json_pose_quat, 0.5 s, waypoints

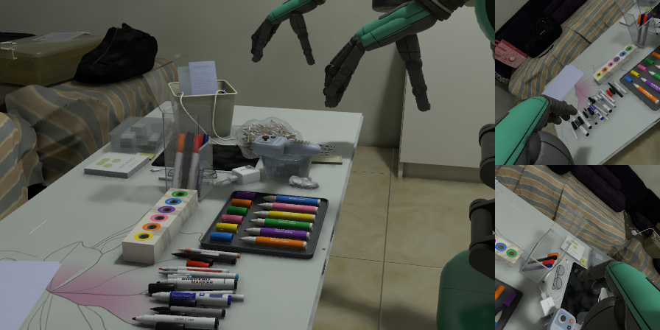R 596 22 753, 0 0 -100, 100 0 0, 96, tips 15 -12 123, 21 106 124, 4 106 125, -13 107 122, -28 104 102. L 344 471 795, 0 0 -100, -100 0 0, 96, tips 15 12 123, 21 -106 124, 4 -106 125, -13 -107 122, -28 -104 102. Base. Camera 248 1335 1016, 29 -89 -35, -95 -31 0
{"right": {"position": [0.596, 0.022, 0.753], "rotation": [0.002, -0.707, -0.707, 0.000], "gripper": 0.096, "thumb": [0.015, -0.012, 0.123], "index": [0.021, 0.106, 0.124], "middle": [0.004, 0.106, 0.125], "ring": [-0.013, 0.107, 0.122], "little": [-0.028, 0.104, 0.102]}, "left": {"position": [0.344, 0.471, 0.795], "rotation": [0.000, -0.707, 0.707, 0.001], "gripper": 0.096, "thumb": [0.015, 0.012, 0.123], "index": [0.021, -0.106, 0.124], "middle": [0.004, -0.106, 0.125], "ring": [-0.013, -0.107, 0.122], "little": [-0.028, -0.104, 0.102]}, "base": [0.000, 0.000, 0.000]}

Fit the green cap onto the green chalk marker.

{"right": {"position": [0.596, 0.023, 0.753], "rotation": [0.000, -0.707, -0.707, 0.001]}, "left": {"position": [0.343, 0.472, 0.794], "rotation": [0.000, -0.707, 0.707, 0.000]}, "base": [0.030, 0.125, 0.137]}
